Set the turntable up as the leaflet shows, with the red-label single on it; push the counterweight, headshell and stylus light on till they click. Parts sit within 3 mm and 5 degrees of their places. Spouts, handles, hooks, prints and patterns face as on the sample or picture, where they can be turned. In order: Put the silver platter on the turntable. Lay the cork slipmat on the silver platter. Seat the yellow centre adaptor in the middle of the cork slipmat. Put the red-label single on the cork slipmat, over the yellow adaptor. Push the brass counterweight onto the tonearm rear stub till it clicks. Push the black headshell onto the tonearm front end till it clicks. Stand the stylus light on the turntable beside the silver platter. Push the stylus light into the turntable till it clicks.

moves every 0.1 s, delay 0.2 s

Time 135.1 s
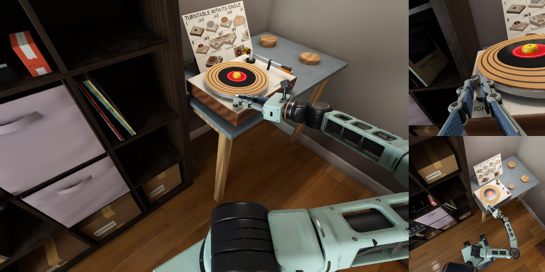C547 R535615406426525563565500576015e603574279 E471548

hold
hold
hold
R500506500498500499500
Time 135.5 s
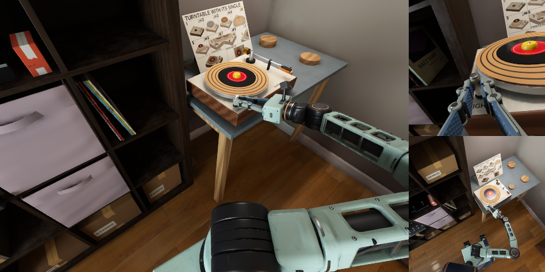C547 R535616406427526563565500576015e603574279 E471548

R500503500499500500500
R500501500
R500500500
hold
hold
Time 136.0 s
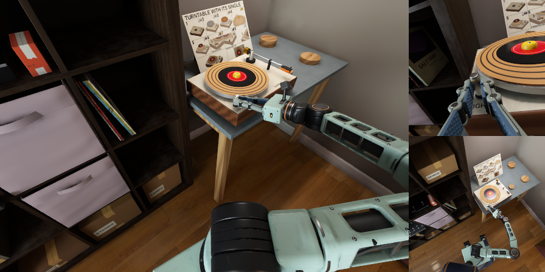C548 R535616405427526563565500576015e603573278 E471548

R500500500500500501517
hold
R500500500500500500500
hold
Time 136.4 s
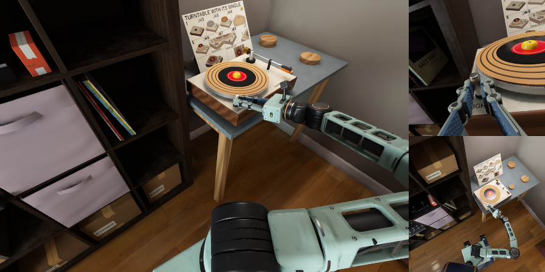C548 R535616405426526563565501576019e603574278 E471548

hold
hold
R500497500
R500491500
R500488500498500498500
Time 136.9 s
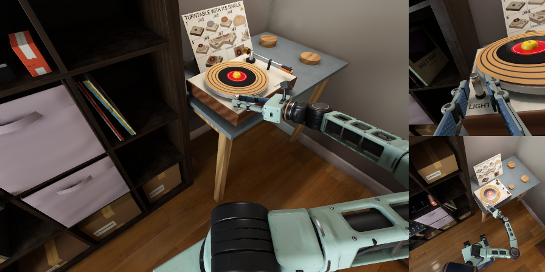C548 R535616405426526563565501576032e603573278 E471548

R499488501495500494500
R498491501492499490500
R498495501490499488500
R498496502489500486500
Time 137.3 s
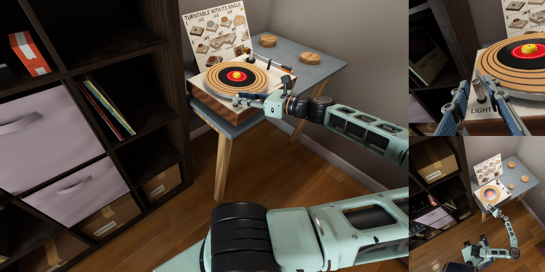C548 R535611405428533561565501576032e599559281 E471548

R498497502489500486500
R498497502489500486500
R498497502488500486500
R498497501488500486500
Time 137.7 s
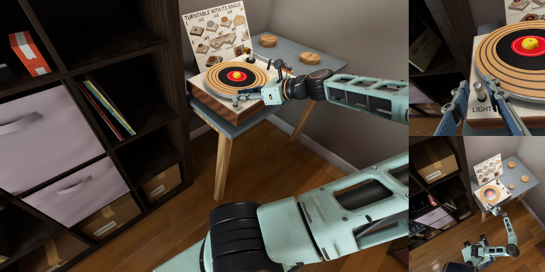C548 R534609406437557553565501576032e586536288 E471548

R498497501489500486500
R498497501489500485500
R498496502488500485500
R498496502488500486500
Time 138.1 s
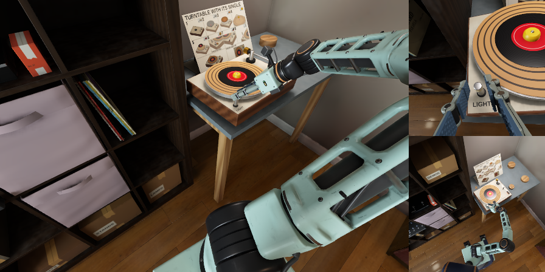C547 R533608407451577541565500576032e568521297 E471548

R499497502488500486500
R499497501489499485500
R498496501489499485500
R499496501489500486500
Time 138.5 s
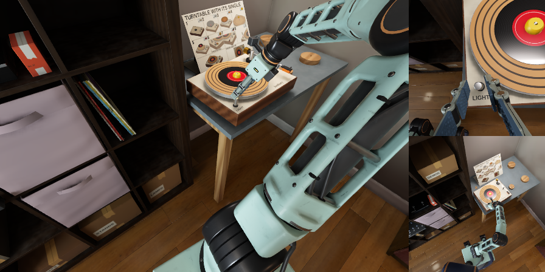C548 R532606407469592526565501576032e554515307 E471548

R499497502489500487500
R498498501490500488500
R499498501492500490500
R499498501495500493500
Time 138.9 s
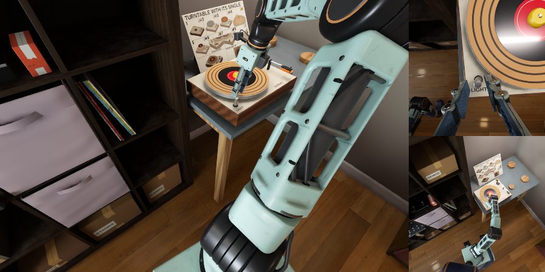C548 R532605408488599510564500576032e545517317 E471548

R500499500496500495500
R500499500497500496500
hold
R500500500499500499500
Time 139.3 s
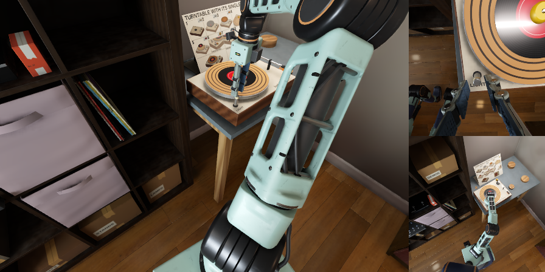C548 R531604408498600502565500576032e542518322 E471548

hold
hold
hold
R499500500500500500468
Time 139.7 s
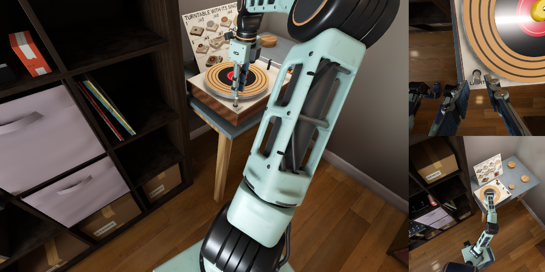C548 R531604408500600500565500576032e542519322 E471548

hold
hold
hold
hold
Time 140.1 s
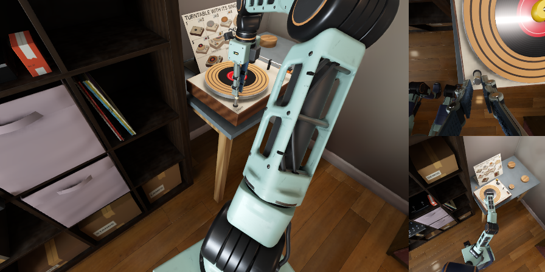C548 R531604408500600500565500576007e542519322 E471548

hold
R500501500
R500504500
R500508500
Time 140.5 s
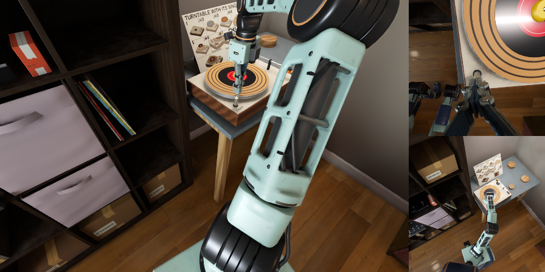C548 R531604408500600500565500576000e542519322 E471548

R500509500
R500507500
R500505500501500500500
R500504500
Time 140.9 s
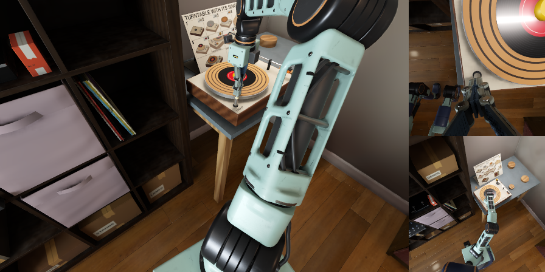C548 R531607408500600500565500576000e542519323 E471548

R500505500
hold
hold
R500506500
R500508500
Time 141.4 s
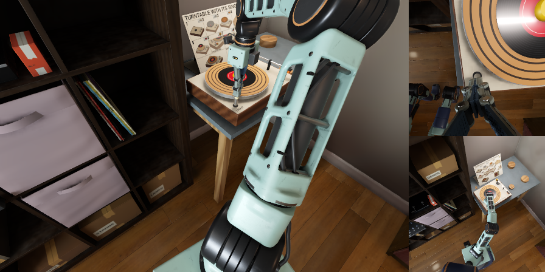C547 R531607408500600501565499576000e542519323 E471548

R500509500
R500510500
R501511500
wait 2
R501512500
R501514500
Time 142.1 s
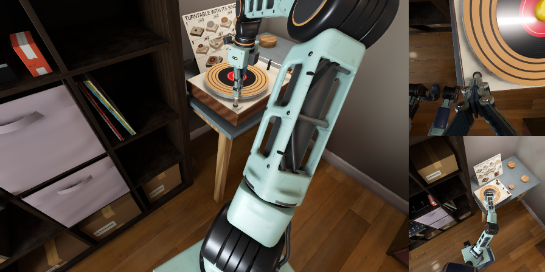C547 R531607409500600502565499576000e542519323 E471548

R501516500
R501517500
R501518500
R501519500
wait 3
R501511500
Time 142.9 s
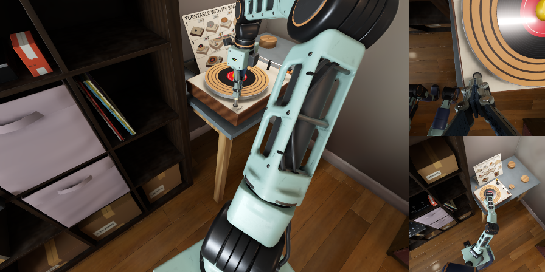C547 R531608409500600502565498576000e542519323 E471548

R501506500
R501502500
R501498500
R500496500
R500496500500500500528
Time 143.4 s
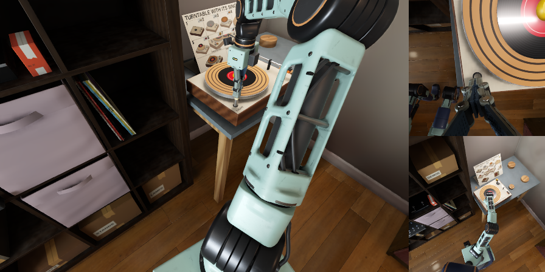C548 R531608408500600501565499576000e542519322 E471548

R500498500
hold
hold
hold
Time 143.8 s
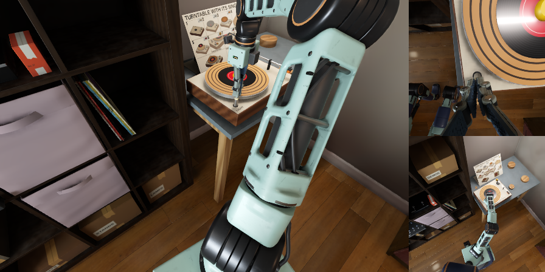C548 R531607408500600501565499576016e542519322 E471548

hold
hold
R500504500
R500507500
R500509500
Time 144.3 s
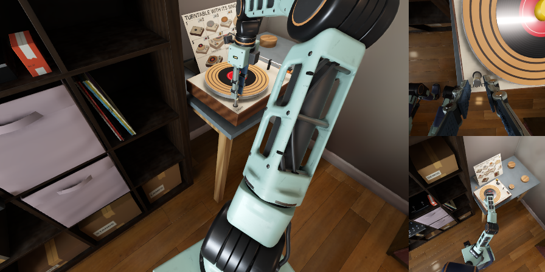C547 R531607408500600501565499576028e542519322 E471548

R500508500
R500506500
R500504500
hold
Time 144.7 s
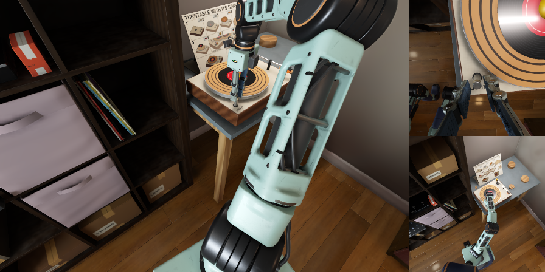C548 R531611408500600501565499576028e542519323 E471548

hold
R500500500500500500479
hold
hold
hold
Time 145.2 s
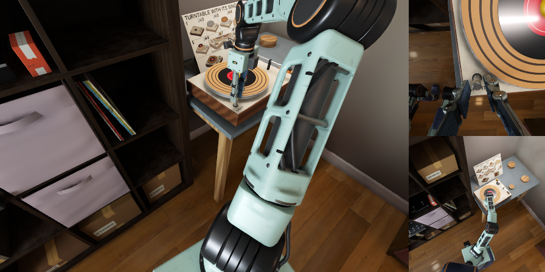C548 R531611408500600501565499576025e542519323 E471548

hold
hold
hold
R499499500
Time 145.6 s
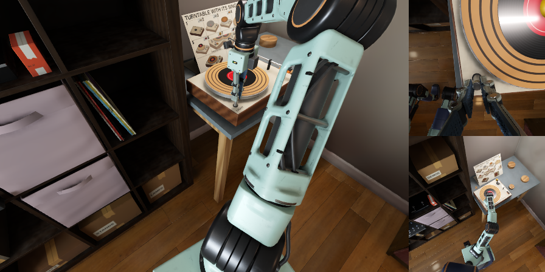C548 R531611408500600501565499576015e542519323 E471548

R499497500
hold
hold
R500500500
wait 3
R500499500500500500513
R500498500
R500497500
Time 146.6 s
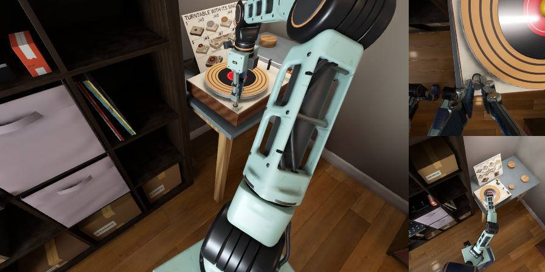C548 R531611408500600501565499576015e542520323 E471548

hold
hold
hold
R500498500
R500493500
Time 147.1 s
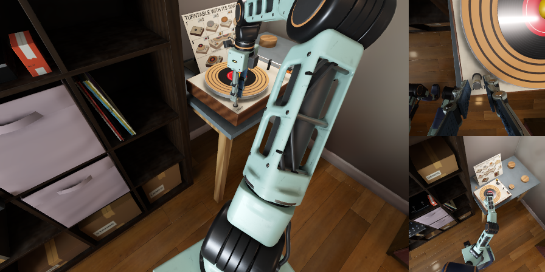C548 R531610408500600501565499576028e542519323 E471548

R500485499
R501473497
R504464495500500500540
R507460492500500500540
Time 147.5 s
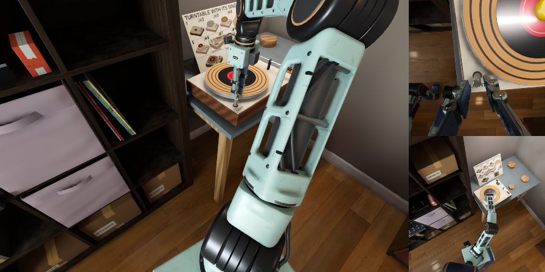C548 R531604407500600501565499576028e541518321 E471548

R508463490500500500540
R507468491499500500532
R505474493
R504482495
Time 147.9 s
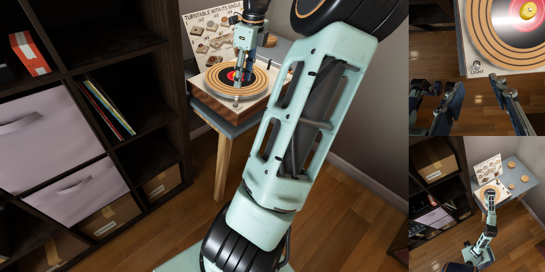C547 R534588404500600501565499576065e539513316 E471548

R503488496
R502493498
R501497499500500500500
hold
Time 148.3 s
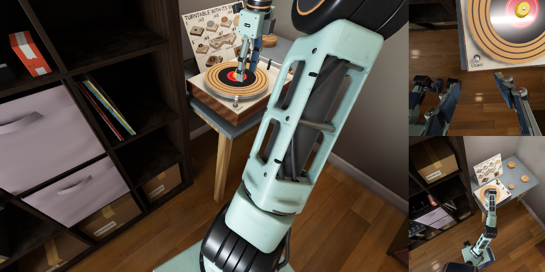C548 R535582402500600501564500576070e538512314 E471548

hold
R500500500
hold
hold
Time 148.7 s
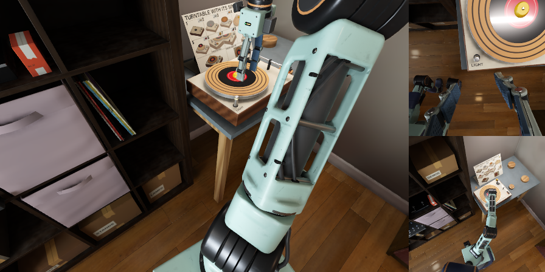C548 R535581402500600501564500576070e538512314 E471548

hold
hold
hold
hold
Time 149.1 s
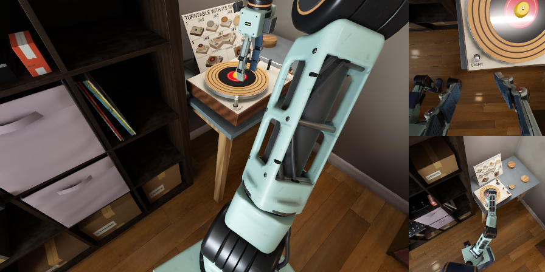C548 R535581402500600501564500576070e538512314 E471548

done
